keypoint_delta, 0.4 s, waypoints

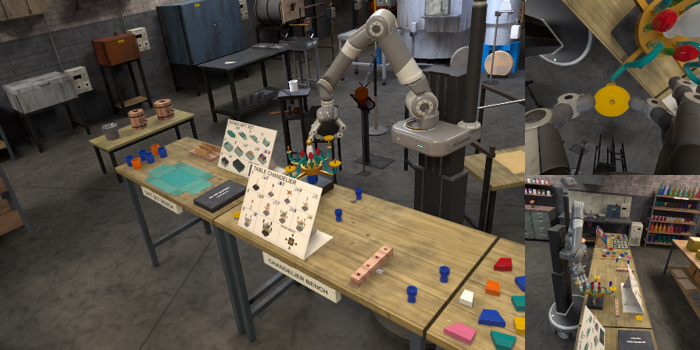R 222 860 1999, -4 100 -1, -100 -4 6, 48, tips 0 -37 162, 30 95 176, 0 34 165, -30 95 176. Base. Camera 1958, -6 46 89, 99 14 0

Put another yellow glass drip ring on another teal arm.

R500510500485499501514500500t500509498i500500500m500486495r500500500 B500500500
